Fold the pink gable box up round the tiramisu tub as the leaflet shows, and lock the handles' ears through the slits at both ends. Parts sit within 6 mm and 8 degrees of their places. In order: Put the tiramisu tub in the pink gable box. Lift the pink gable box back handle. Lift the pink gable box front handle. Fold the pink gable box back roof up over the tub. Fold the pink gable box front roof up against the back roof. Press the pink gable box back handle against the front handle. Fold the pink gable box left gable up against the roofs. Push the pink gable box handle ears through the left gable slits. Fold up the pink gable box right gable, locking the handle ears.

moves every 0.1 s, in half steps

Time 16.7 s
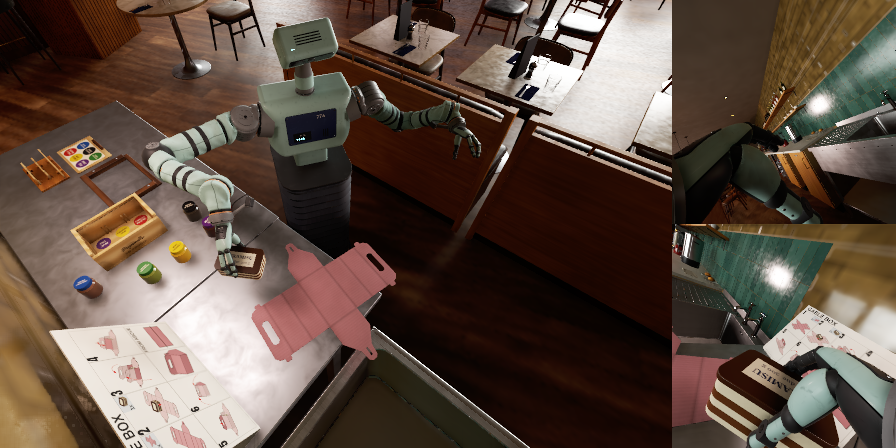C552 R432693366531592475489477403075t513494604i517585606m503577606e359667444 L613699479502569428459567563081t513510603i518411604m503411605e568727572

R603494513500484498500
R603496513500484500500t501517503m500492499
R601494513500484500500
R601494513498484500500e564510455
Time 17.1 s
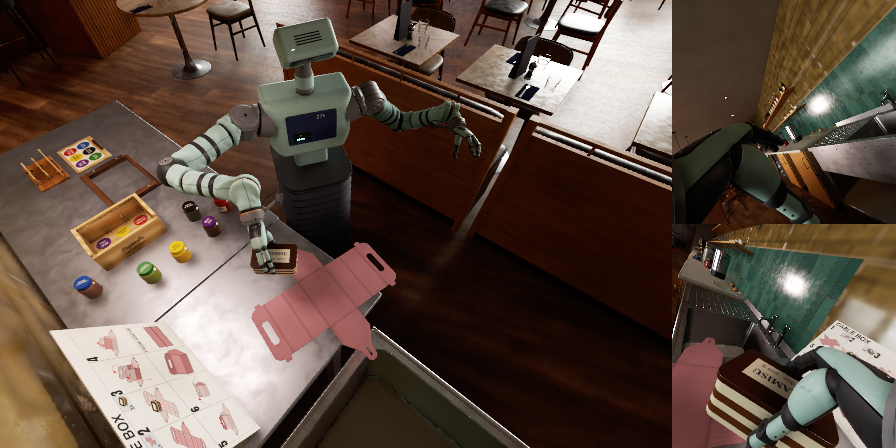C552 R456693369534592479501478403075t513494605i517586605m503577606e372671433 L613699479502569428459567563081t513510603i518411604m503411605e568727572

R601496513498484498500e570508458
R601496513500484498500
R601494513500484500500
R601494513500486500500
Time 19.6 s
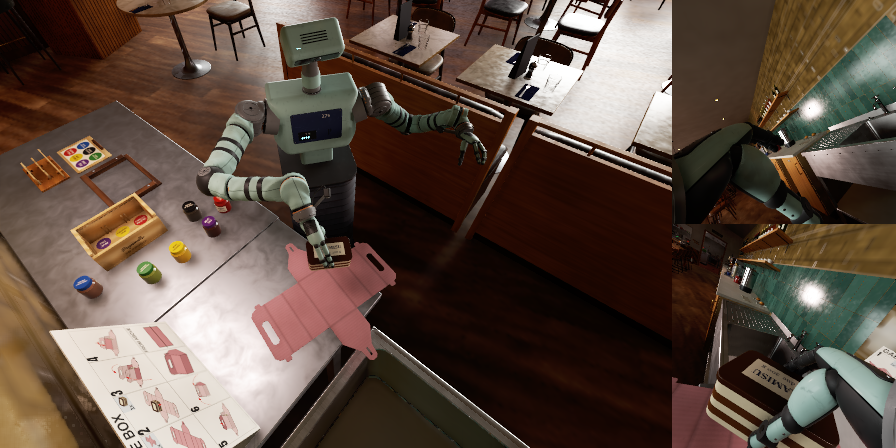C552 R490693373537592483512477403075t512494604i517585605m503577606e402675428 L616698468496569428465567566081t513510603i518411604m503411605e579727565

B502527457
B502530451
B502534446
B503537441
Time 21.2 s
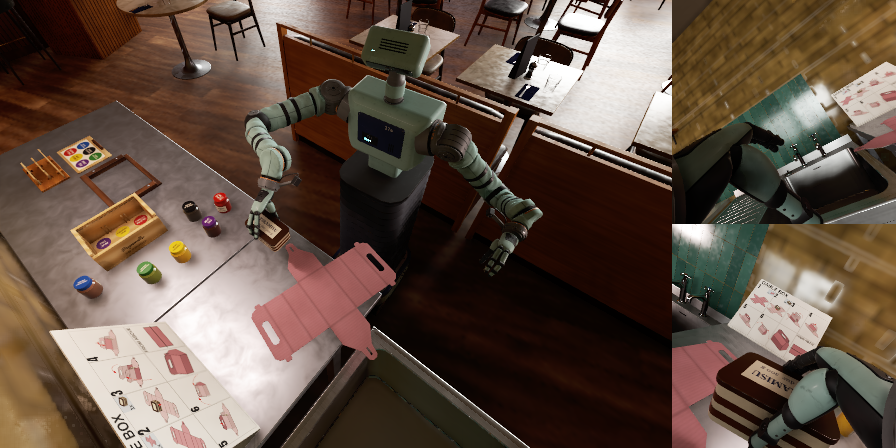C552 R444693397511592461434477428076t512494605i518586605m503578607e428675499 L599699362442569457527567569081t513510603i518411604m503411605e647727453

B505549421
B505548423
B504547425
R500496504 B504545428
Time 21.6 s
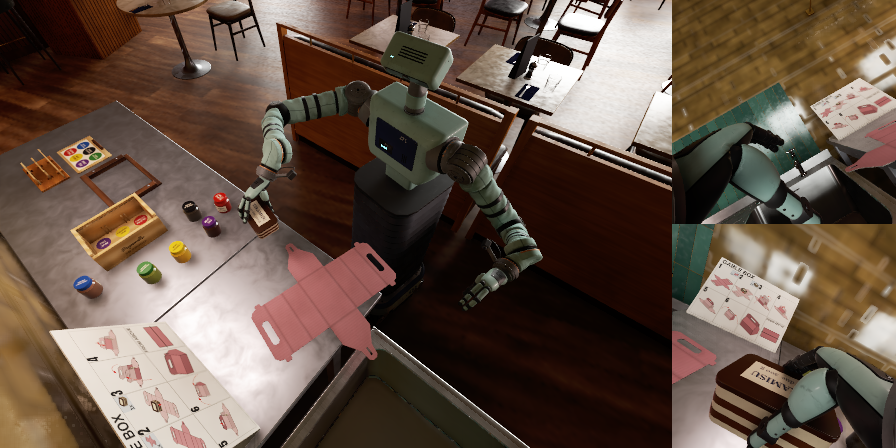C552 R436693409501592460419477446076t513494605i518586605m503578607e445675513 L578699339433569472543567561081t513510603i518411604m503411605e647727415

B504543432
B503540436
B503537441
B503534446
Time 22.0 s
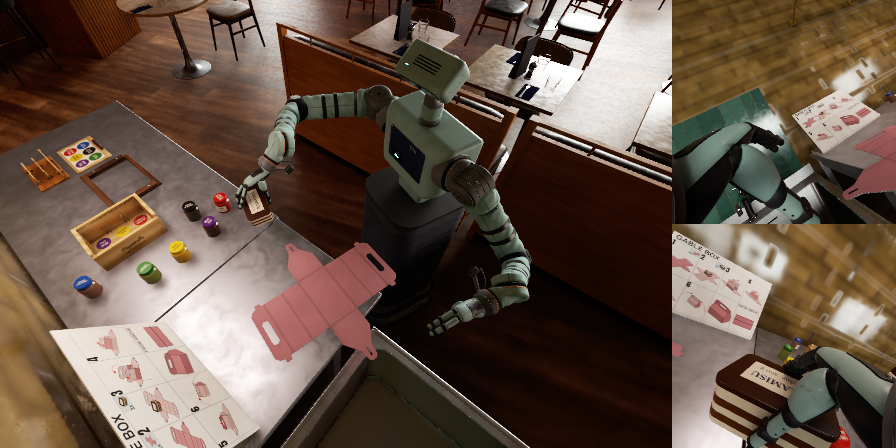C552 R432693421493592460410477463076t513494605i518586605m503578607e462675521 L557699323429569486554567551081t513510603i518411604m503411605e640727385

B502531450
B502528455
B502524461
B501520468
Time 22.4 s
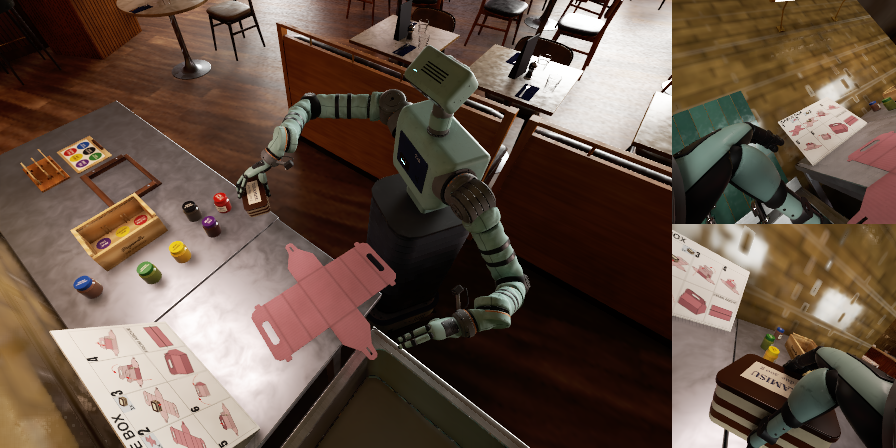C552 R430693430488592462405477477075t513494605i518586605m503578607e474675524 L540699315428569496561567543081t513510603i518411604m503411605e631727364

B500517474
B500513480
B501508486
Rt499515502i498492502 B501504493
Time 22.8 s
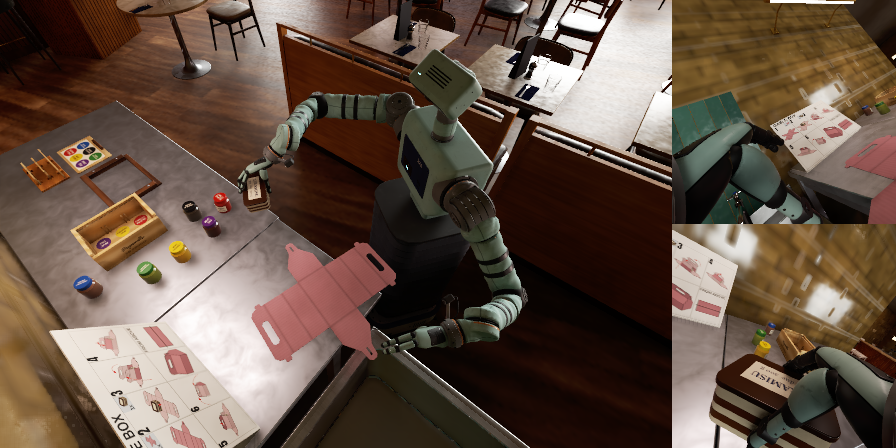C552 R430693434485592463404477483075t513494605i518586605m503578607e480675525 L532699313428569501564567539081t513510603i518411604m503411605e626727356

hold
hold
hold
hold
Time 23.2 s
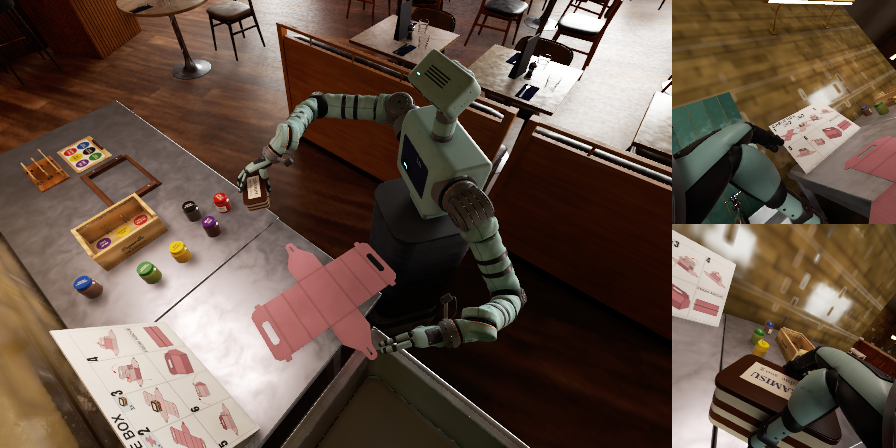C552 R430693435485592463404478483074t512494605i517585606m503577607e480675525 L531698313428569501564567538081t513510603i518411604m503411605e626727355

hold
hold
hold
hold
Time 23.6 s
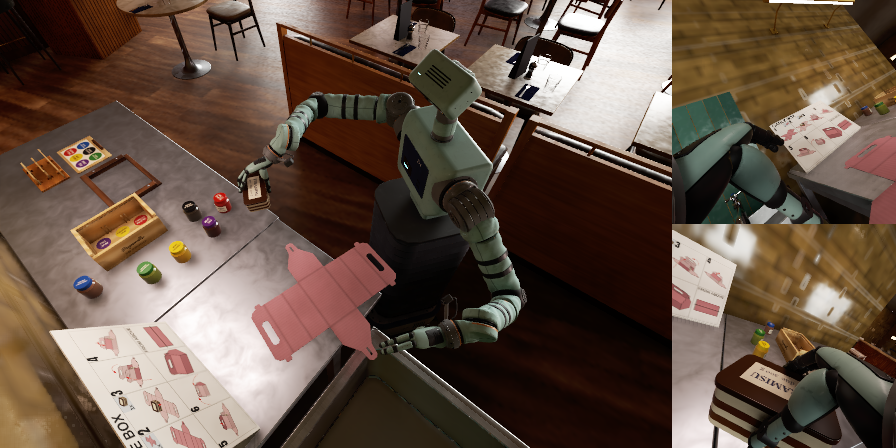C552 R430693434485592463404477483074t512494605i517585606m503577607e480675525 L531699313428569501564567538081t513510603i518411604m503411605e626727355

hold
Lm500501500
Li498500500m500513500
Li497500500m500540488
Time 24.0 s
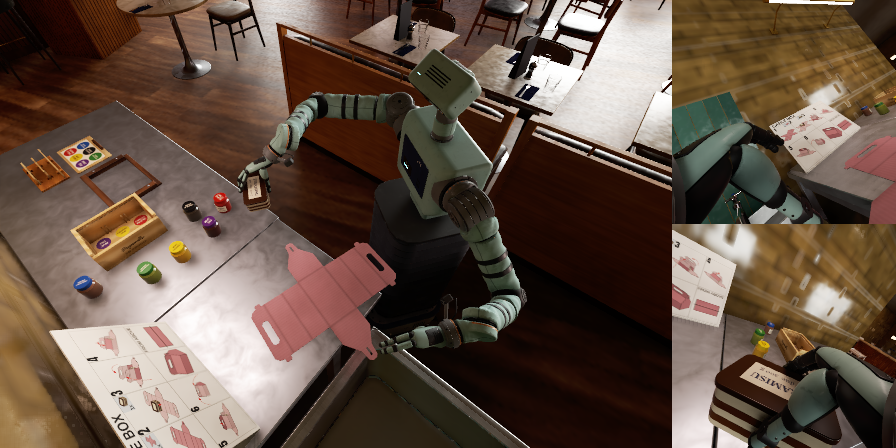C552 R430693434485592463404477483074t512494605i517585606m503577607e480675525 L531699313428569501564567538081t513510603i517411604m503414605e626727355

Li496500500m501546471
Li497500500m502535461
Lm502515469
hold
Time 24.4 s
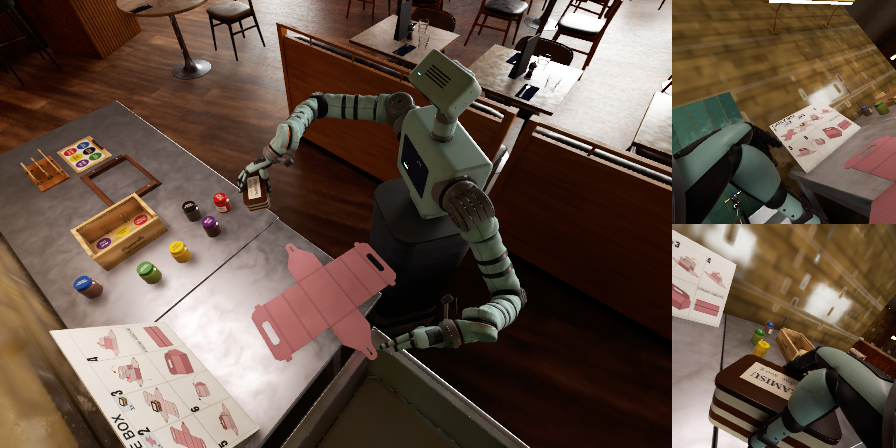C552 R430693434485592463404477483074t512494605i517585606m503577607e480675525 L531699313428569501564567538061t513510603i513411604m505462568e626727355

hold
hold
R526500472498494500500 L484498505503498494500t500495501i500505501
R551506440496490502500t501515503m501491499 L463500509507498489500t500491500i499510499
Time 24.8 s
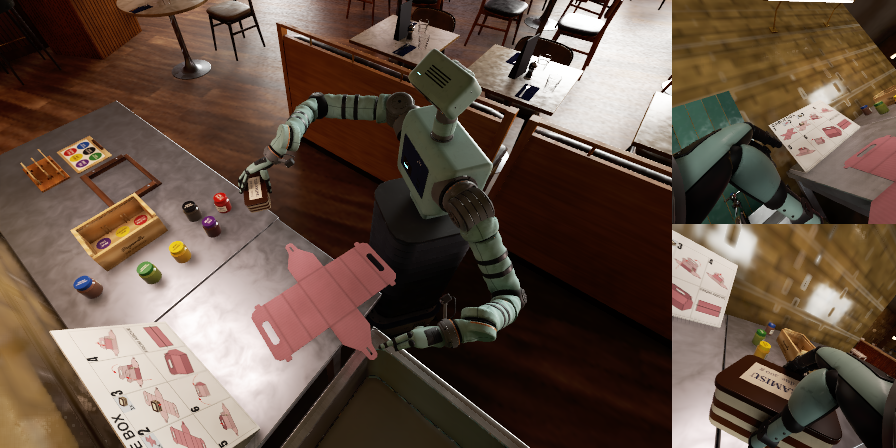C552 R432694432486591462404477481074t512494604i517585606m503577607e480675524 L530699313429570501565565539059t513509604i513413604m505463563e625726354

R558510429494488501500 L457502508509498489500t500489495i500512493
R558510429494488499500 L457502506509498489500t500487489i500513487
R558508431496488500500 L457502508507498487500t500488487i500510488
R558508433496486502500 L459500509507498487500t500489491i500510494
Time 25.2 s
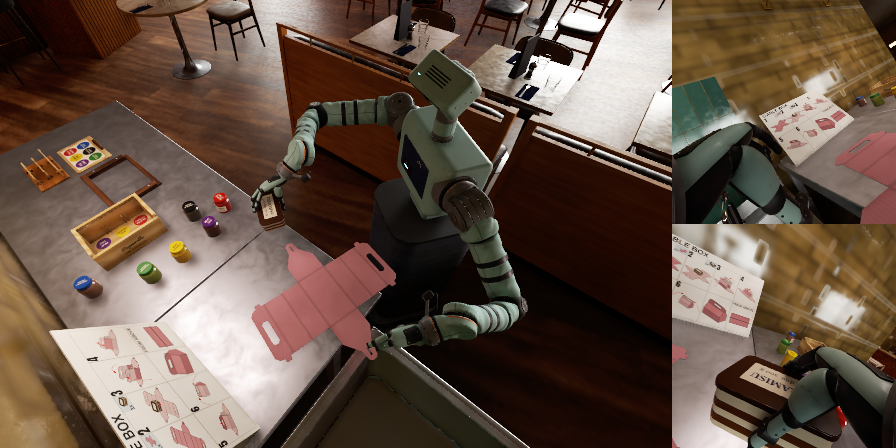C552 R445697415489590458407476474075t512494605i517586605m503579606e479679513 L520701314436577505570555544034t513493595i513430593m505463562e620721345

R560508433494486501500 L459500511507498487500t501489495i501510498e465480465
R560508433494488499500 L459500511507498487500t501490499i501505500
R558508433494488499500 L457500510507498489500t501496500i501505500
R558508431494488501500e509510445 L457502510507498489500t500499500i500504500
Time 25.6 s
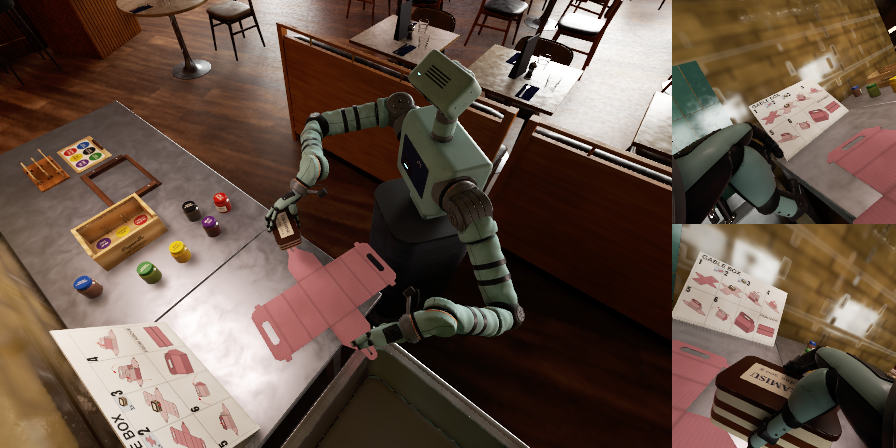C552 R456699401493588454409475467075t512494605i517586605m503579606e480682501 L511702316443582509574546548019t514482591i514438592m505463562e613716337

R558508431494488501500e511508443 L457502508509498487500
R558508433494488499500e513510441 L459500509509498487500t500499500
R558508431494486499500e517512441 L459500511507498489500t500500499
R558508433494486501500e521510440 L457500510507498489500t500497499i501504499m500500499
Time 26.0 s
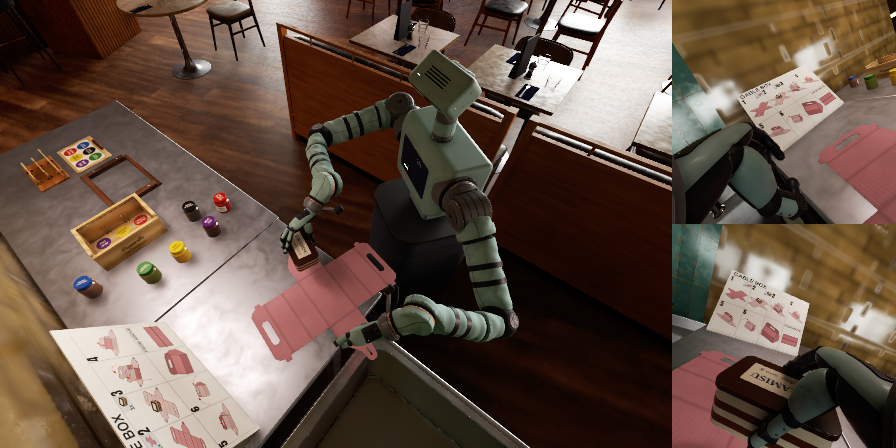C552 R470703382498586449413473458075t512494605i517586605m503579606e483684488 L500703317453587514578534553016t514482591i514442592m505463562e604709330

R558508433494488501500e523508440 L457500510507498489500t500498500i500500499m499500500
R558508433494488501500e525506442 L459500511507498489500t500498500i500502499
R556510437494488501500 L457500510509498487500i499498500
R549516444494490499500 L457500510509498487500i500499501
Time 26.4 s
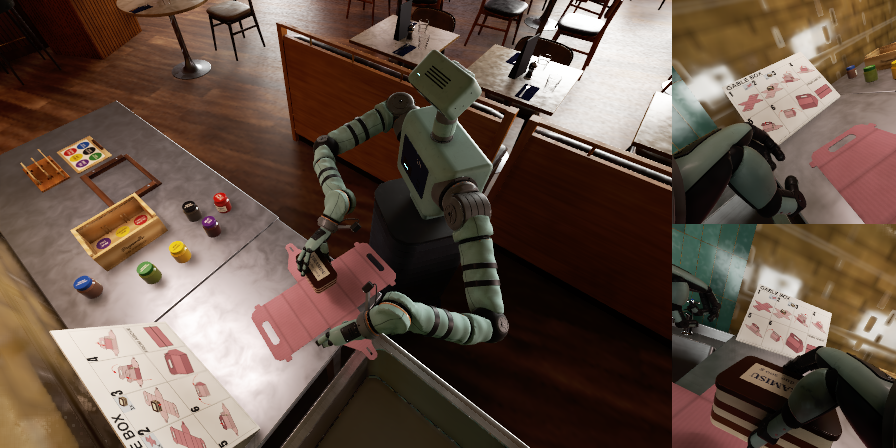C552 R482705368501585447417471452075t512494605i517586605m503579606e489686475 L491704319460590519580524555013t514479590i514444591m505463562e593703326

R533530463496494500500 L459502511507498489500
R517542483498496500500 L457500510507498489500
R508552497 L455500510507498489500
R504552504e510528499 L459500511507498489500
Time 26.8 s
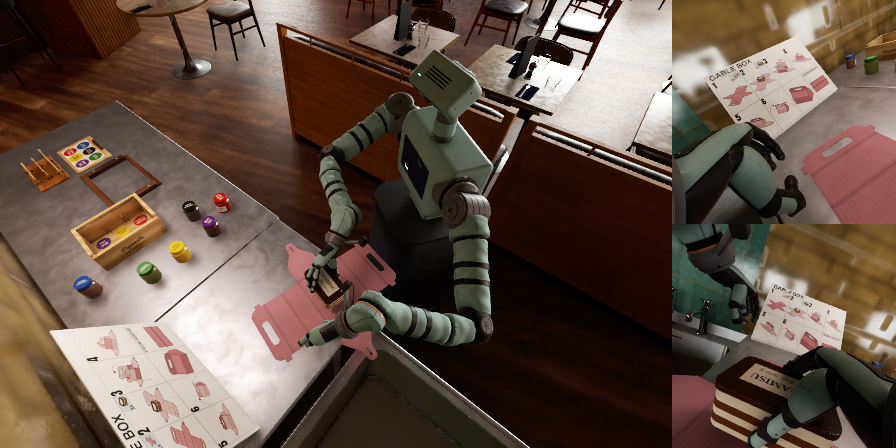C552 R488716360504583445420470449075t512494605i517586605m503579606e493692470 L480706320470592525581510558014t514479590i514442592m505463562e581698324

R501530506e506514501 L477498508
Re502502498 L495496506
R504496502
R504494502
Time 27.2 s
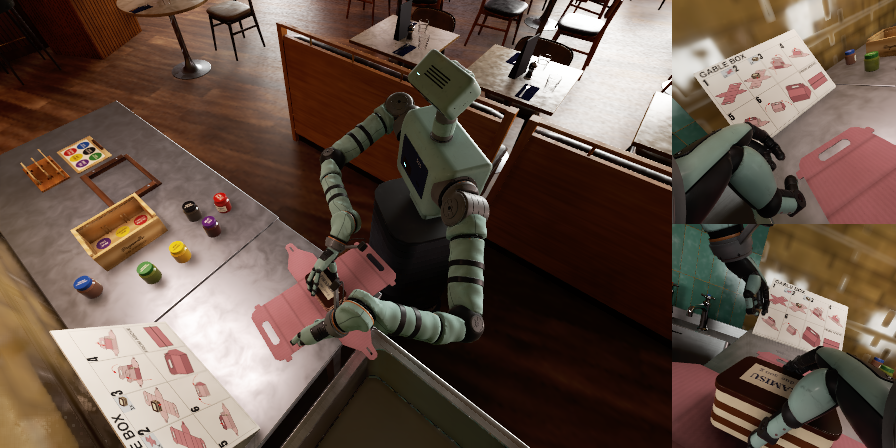C552 R488721360504583445420470449075t512494605i517586605m503579606e494694471 L477706321473593526581507559014t514479590i514442592m505463562e577697325

Rt500514502i499493502m502489499
hold
R499494506
R499494506
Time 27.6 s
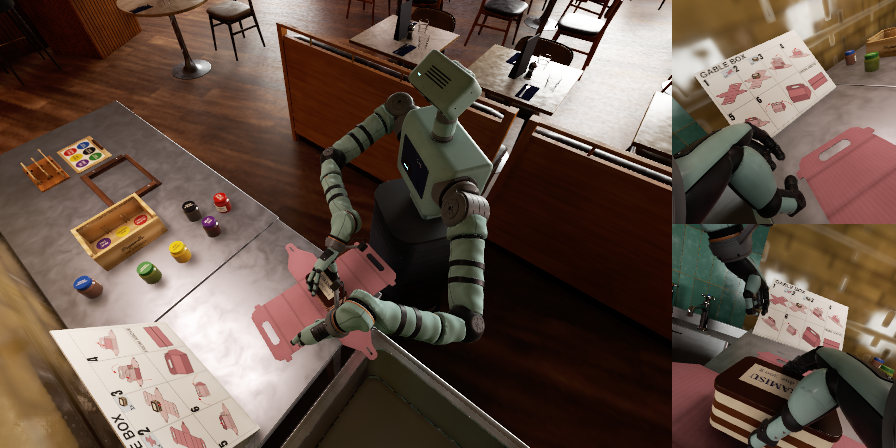C552 R488720360504583445420470449074t512495605i517585606m503578606e494694471 L477706321473593526581507559014t514479590i514442592m505463562e577697325

L502496504
hold
hold
R502506502494500497500
R502518502492500495500
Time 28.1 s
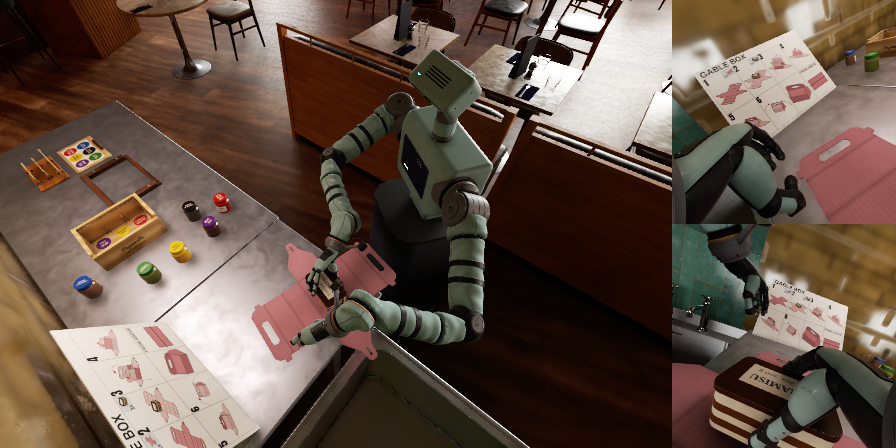C552 R488721360505582444419470449074t512494605i517585606m503577606e494695471 L477706321473593526581507559014t514479590i514442592m505463562e577697325

R502520504494500497500 L502496504
R502516504496500500500t500511502i499496501m501493499
Rt500504501i500499500m500498500
R504498502t500499500i500501500m500501500
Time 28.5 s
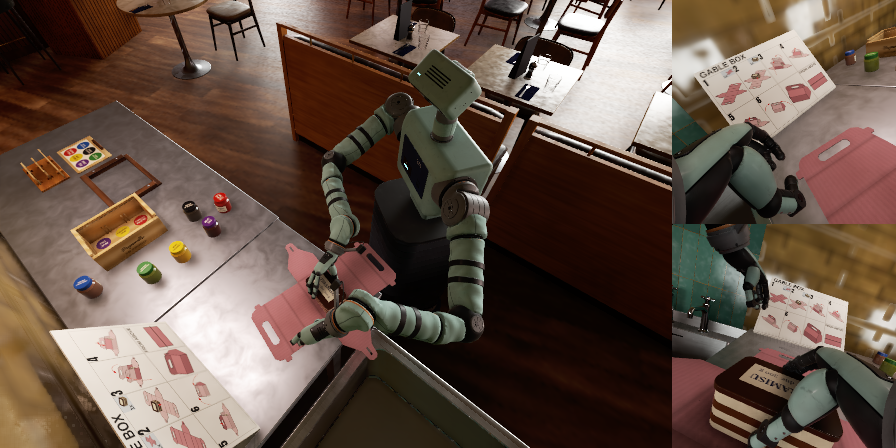C552 R488725360506581441419470450076t512493604i518585605m503578606e495699472 L477706321473593526581507559014t514479590i514442592m505463562e577697325

Rt500499500i500501500m500501500
Rt500499500m500502500
Rt500499500m500502500
Rt500498499m501504500
hold
Rt501499500m500502500
hold
Rt501501501i499499500
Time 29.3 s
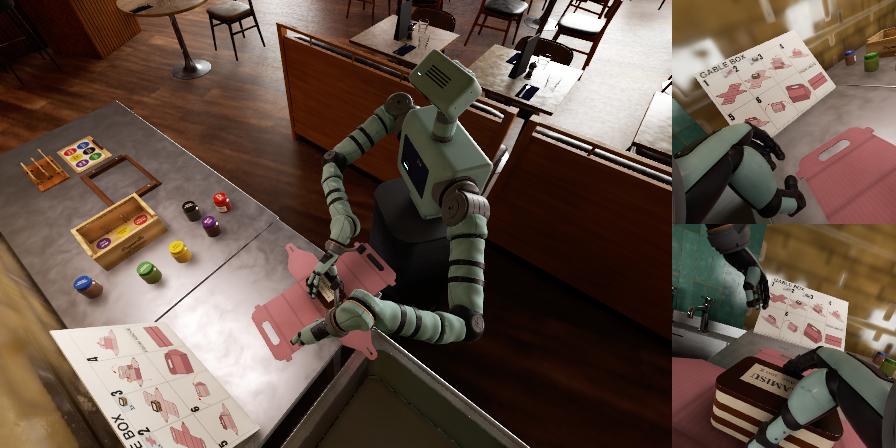C552 R488725360506581441419470450081t512489603i518587605m503584606e495699472 L477706321473593526581507559014t514479590i514442592m505463562e576697325

hold
hold
R502496504
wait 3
Ri501500500
hold
R504496502
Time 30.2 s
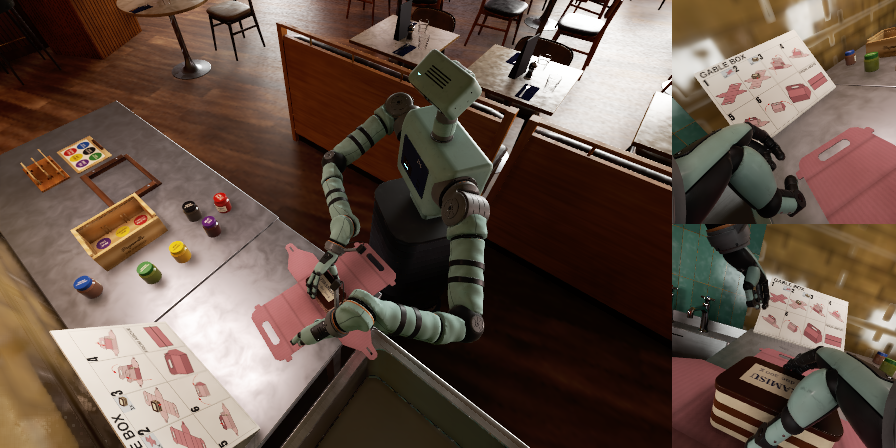C552 R488725360506581441419470450081t513489603i518586605m503583606e495699472 L477706321473593526581507559014t514479590i514442592m505463562e577697325

hold
hold
R502498502
hold
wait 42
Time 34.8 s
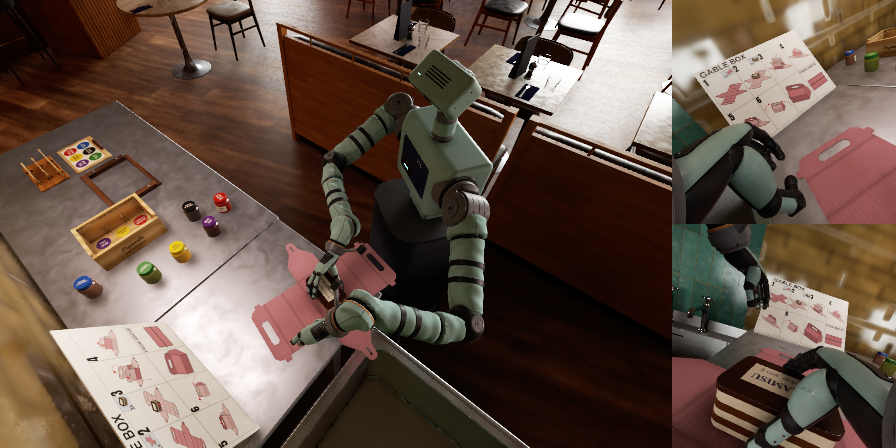C552 R488726360506581441419470450081t513489603i518587605m503584606e495699472 L477706321473593526581507559014t514479590i514442592m505463562e577697325

R499484506 L485508507500500498500
R495468510 L467520511499500494500
R492452517i500501500m500504500e483474509 L461522513497500494500
R500444528t500507502i500496501m500500499e479472516 L461522511496500496500
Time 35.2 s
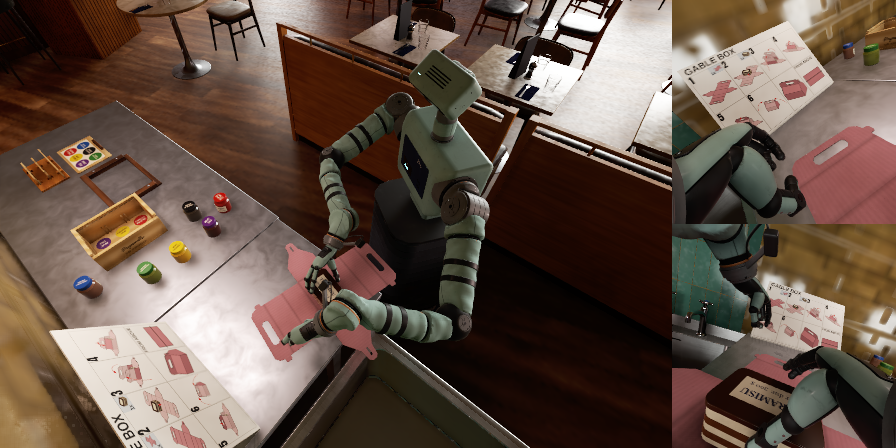C552 R487718362506581441419470450081t513490603i518587605m503585606e493696473 L470711322476594525581505559014t514479590i514442592m505463562e570698326

R530458549501498506500t500513502i500489501m500494499e479492532 L461522511496500496500
R558476571501494514500t500515501i500488500m500491499e482512545 L463522511496500496500
R571488580500494518500t500511500i500490500m500489500e486522547 L465522513496500496500
R575496581500496520500t500508499i500491499m500488499e494530542 L465524513497498494500
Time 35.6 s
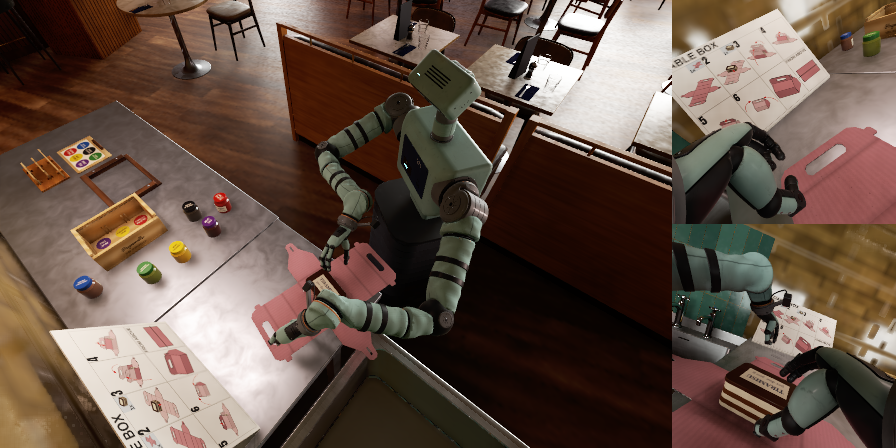C552 R499714378499581441424461448056t513505605i518573606m503575606e489697483 L461717324481595523581502558014t514479590i514442592m505463562e560700330

R576508577498498522500t500503500i500496500m500493500e505544535 L463524511497498494500
R576518575494502524500t500505500i500496500m500495500e516554529 L463522509496500496500
R578524575492504525500t500501500i500499500m501500500e524562526 L465522507494500495500
R578524573492504525500t500505500i500496500m500499500e530564525 L471520508492500495500
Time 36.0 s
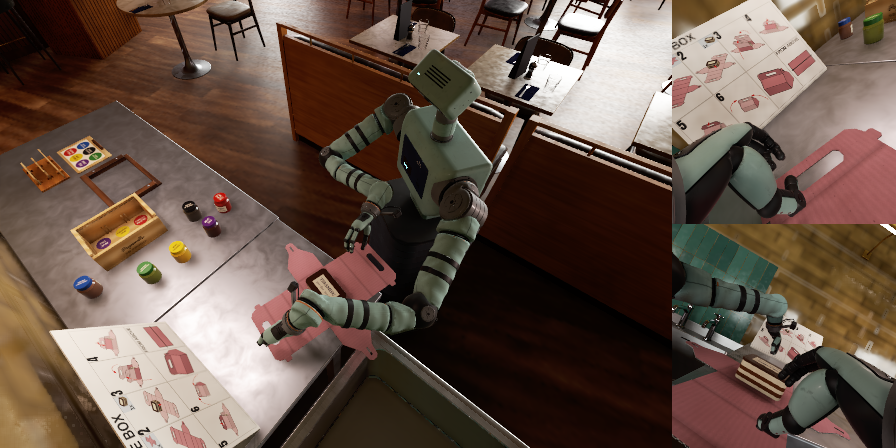C552 R515718394483576437432445451047t513509605i518568605m504569605e492709490 L453723325485597521581500559014t514479590i514442592m505463562e551701335

R571528566492504521500t500501500i500498500m500498500e532560523 L479518506490500495500
R561532557492502519500t500503500i500498500m500498500e528550521 L486516503491500493500
R541540538495502512500t501511498i500493499m500495499e519534518 L488516499489500493500
R519546518497500506500t500503500i500498500m500499500 L490518499489498493500
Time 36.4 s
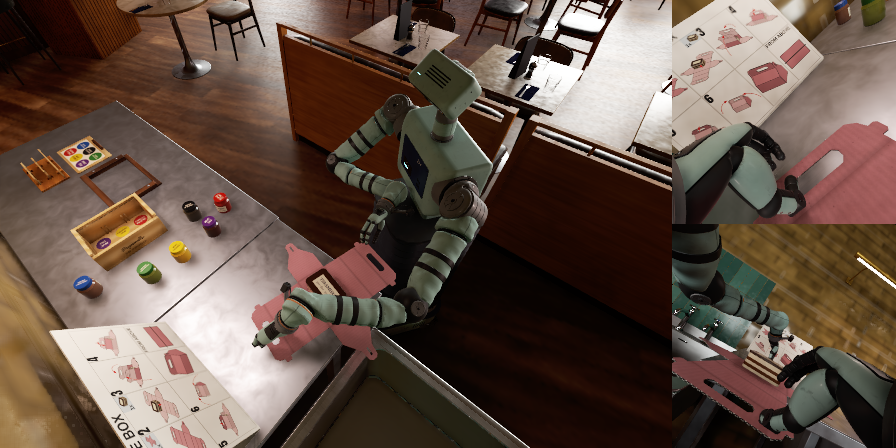C552 R525726404473570434439435456035t513516604i518563605m504565605e498720495 L449728325491599513581500559014t514479590i514442592m505463562e546701338

R507550507t500498500i500502500 L490518499489498493500
R504548504500500500500 L490518499489500493500
R504526502m500501500
R502506502
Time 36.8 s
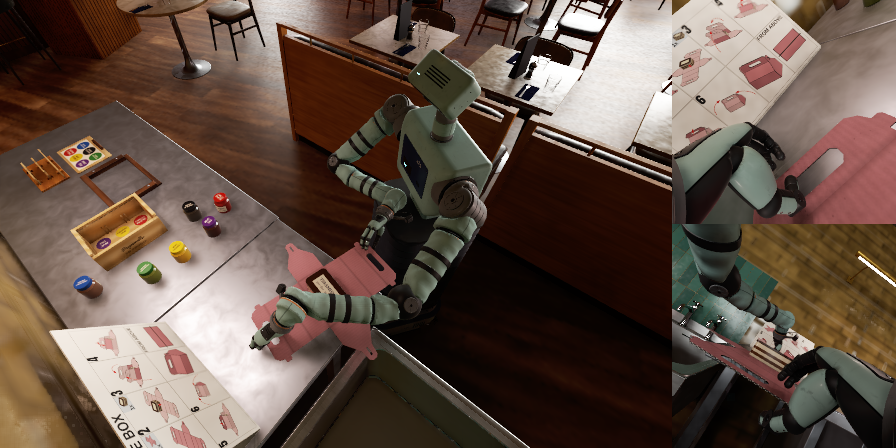C552 R525734404473570434439434456041t513512604i518566605m503566605e499722497 L447732324495600508581500559014t514479590i514442592m505463562e542701340

L504496502498500500500
L502496502
hold
L502498502
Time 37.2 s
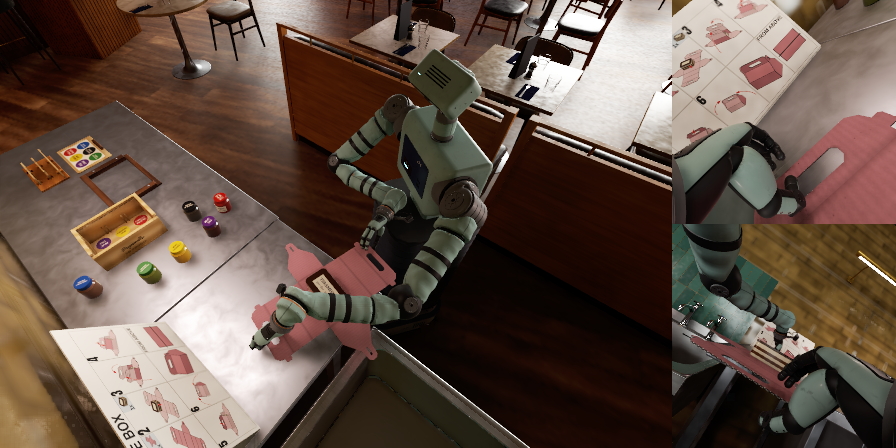C552 R525734404473570434439434456042t513512604i518566605m503566605e499722497 L447732324495600507581500559014t514479590i514442592m505463562e542701340

L502506502
L504512500
L504514500
L502514502
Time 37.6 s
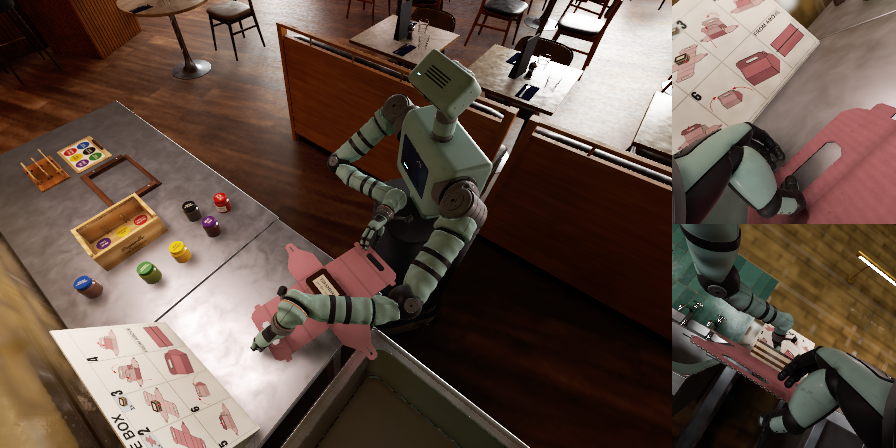C552 R525734404473570434439434456042t513512604i518566605m503566605e499722497 L448735324495600507581500559014t514479590i514442592m505463562e543702340

L502508504
hold
hold
Lt501498501i500502501m501500500
Lt501496501i500504501
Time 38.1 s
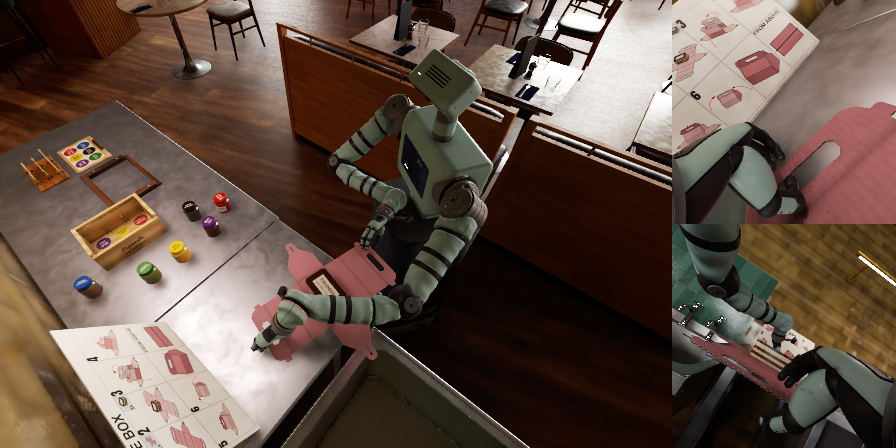C552 R525734404473570434439434456042t513512604i518566605m503566605e499722497 L448735324495600507581500559012t514478590i515443591m505463562e543702341

hold
Lt500496500i500505500
Li500505500
hold
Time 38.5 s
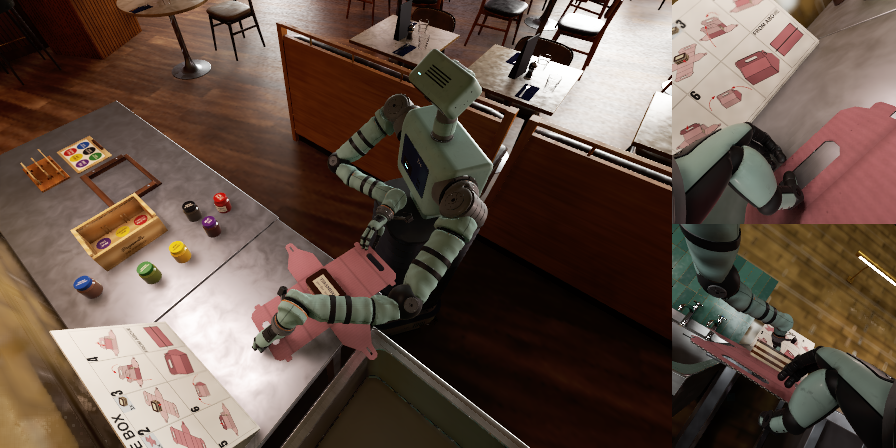C552 R525734404473570434439434456042t513512604i518566605m503566605e499722497 L448735324495600507581500559006t515474590i515448591m506463562e542702341

Lt500498500i500499500
Lt500498501
Lt500502500i500500501
Lt500499499i500504499m500500499
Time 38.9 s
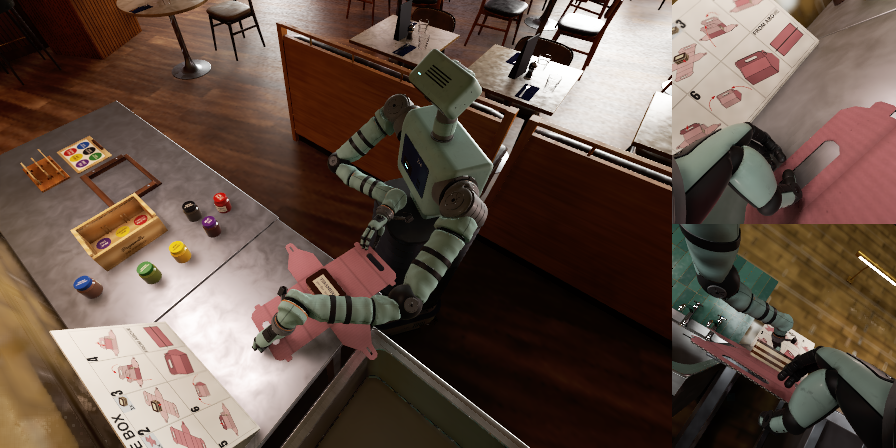C552 R525734405473570434439434456042t513512604i518566605m503566605e499722497 L448735324495600507581500559005t515473590i515448591m506463562e543702341

Lm500500498
Lm500500497
Li501504499
Lt501497499i501505499m500500497
Lt501496499
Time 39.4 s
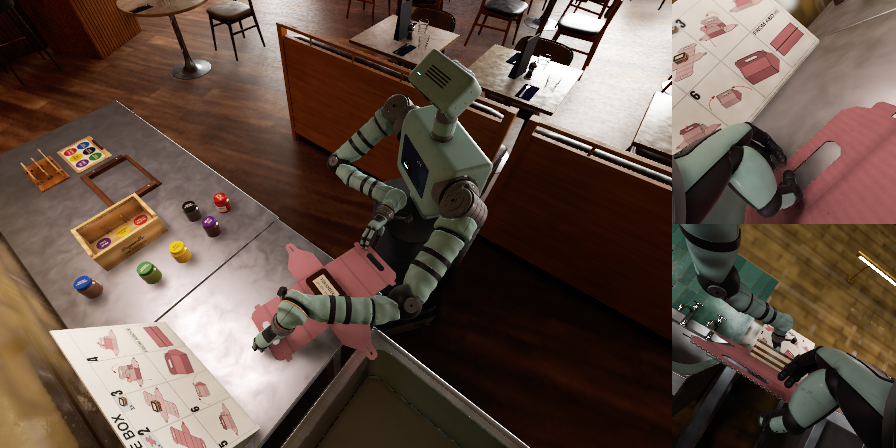C552 R525734404473570434439434456042t513512604i518566605m503566605e499722497 L448735324495600507581500559005t515473589i515449591m506463559e542702341

L504500504i501506498m500500498
R494498497e490488495 L504492504498500504500t500494498i501507498m500500498
R487498491 L504482504493500509500i501508497
R483496488 L504474504489500513500t500492497i501508496m500500498
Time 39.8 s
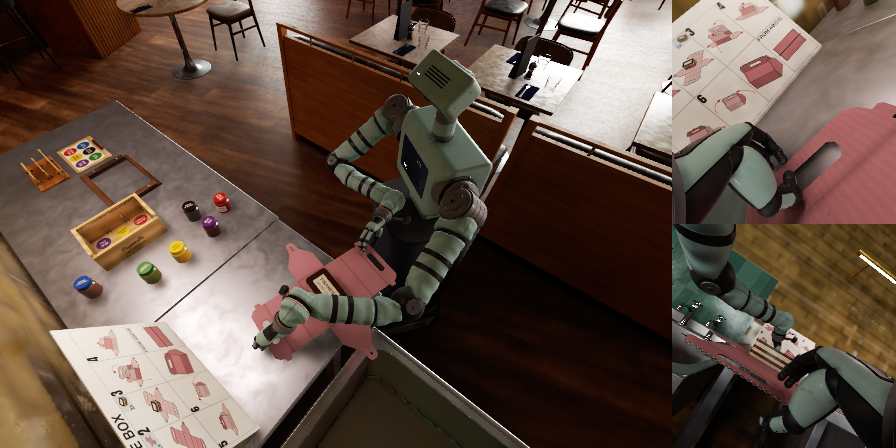C552 R523734403473570434439434456042t513512604i518566605m503566605e498720496 L448733324490599503581506559005t515474590i515450592m506463556e544703340

R483496490 L505470506488500517500t501491496i502509496
R485498493 L507468507486500521500t501490495i502509495
R487498493 L509462507482500525500
R492492495 L511460509479500528500t500489494i501511494m500499498
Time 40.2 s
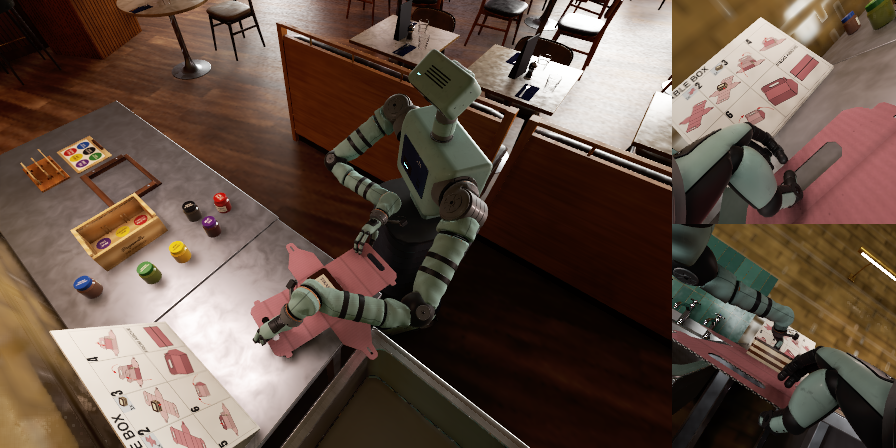C552 R519734400473570434439434456042t513512604i518566605m503566605e496718496 L448726324473596491578527557005t515474590i516450592m506463555e551705337

R498488500 L513460511479500530500
R500480502e492488495 L515460511479500530500
R500472502498500502500 L515462513479500530500
R500470500 L517462514477500530500
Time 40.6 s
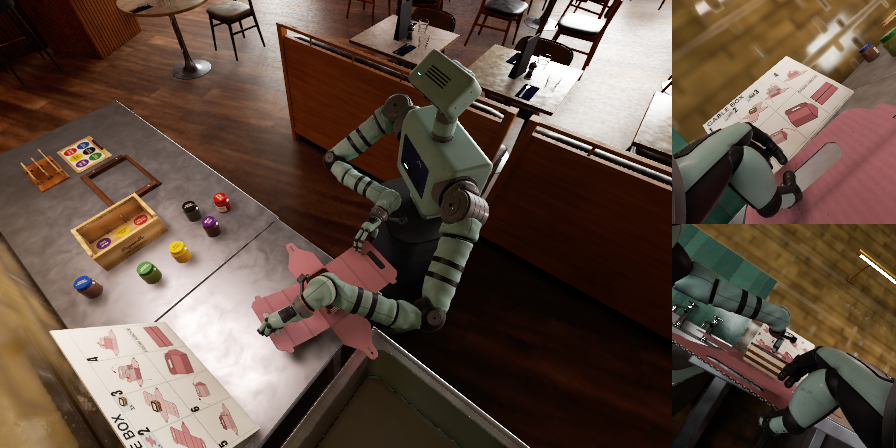C552 R519730400472569433440434456042t513512604i518566605m503566605e495716495 L451718326452584476568553550005t514474590i515450592m506462553e559710335

R498468500498500504500 L519464516477500528500
R498466500495500506500 L519464516479500528500
R496466500495500506500e493486493 L521466516479500530500
R496464498495500506500e491482491 L524466520477500530500
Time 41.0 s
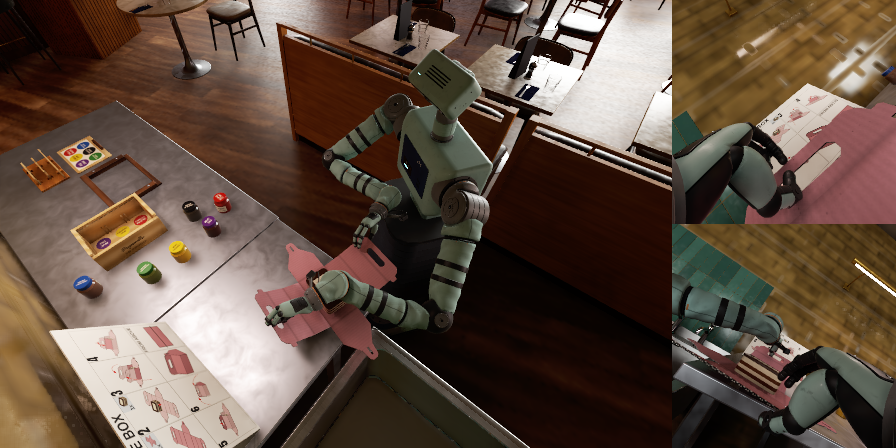C552 R518722399470567432442430457042t513512604i518567605m503566605e494715494 L454710329435567463554574539005t514473590i515450592m506462553e565715336

R496464498495500506500e493484493 L526466522477500530500
R494466497495500506500e493486493 L530464523479500530500
R494468497495500506500t499501500e493486493 L530468523482500527500
R498478500 L507494507495498506500
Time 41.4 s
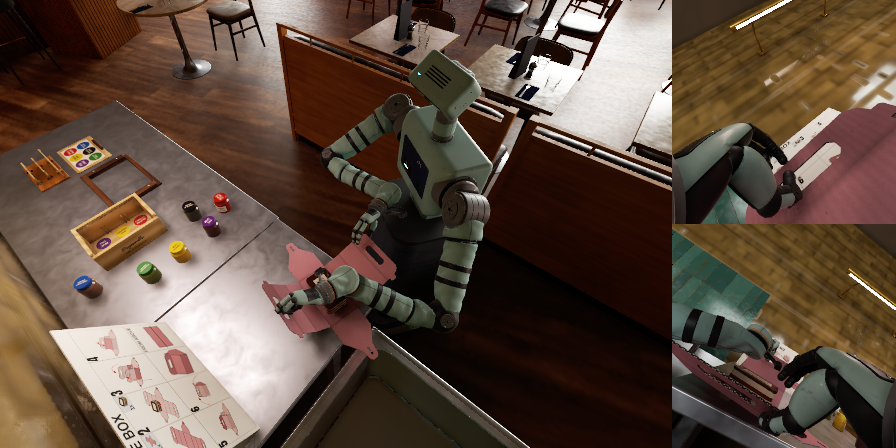C552 R517716398468564430445427459043t513511604i518567605m503566605e492711493 L459703333424548456539588528005t514473590i515450592m506462553e571721338

L481520488512498483500t501491497i502509495
Rt500501500 L471528481518500473500t500497499i500503498
L473528484521500472500t500501500i500499500
L479524486521500472500t500502500e473468488
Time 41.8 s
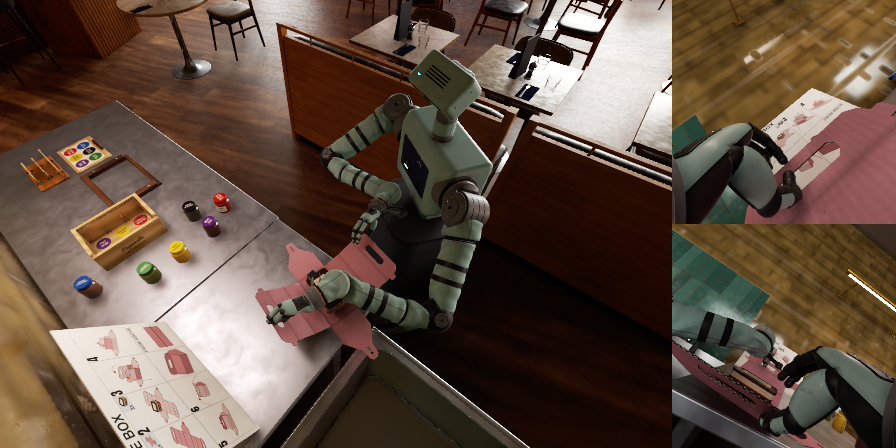C552 R516715398468563430445427460043t512512604i518567605m503566605e492711492 L454711329436567463554574540005t514474590i515449592m506462553e566718337

Rt501502500 L483522488520500474500t500503500i500498500e473468488
L487524491520500474500t500507501i499493500m500501503
L489524491521502472500t500507500i499491499m500501506
L493514491521502472500i499493499m500501506
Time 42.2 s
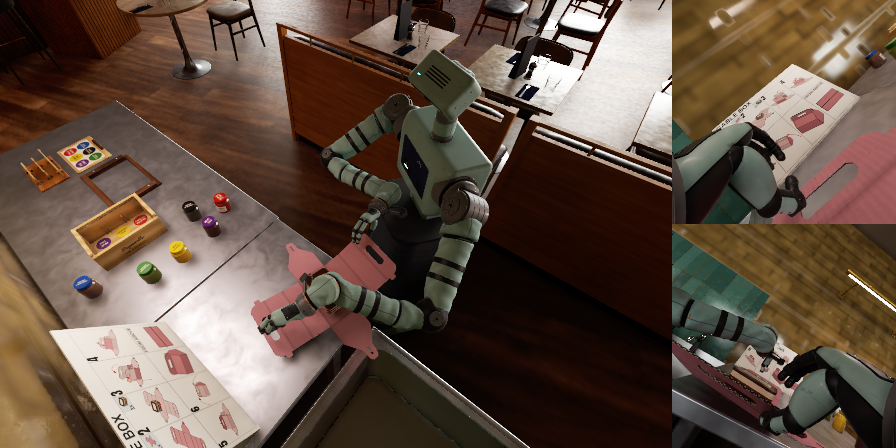C552 R516715398468563430445427460042t512512604i518567605m503566605e492711492 L451717326451584476568554550015t514480590i514442592m506463557e560711335

L499504492522500474500m500500505
Rt501501500 L505494492524500476500m500500504
L509488493524502476500
L510486495524502476500
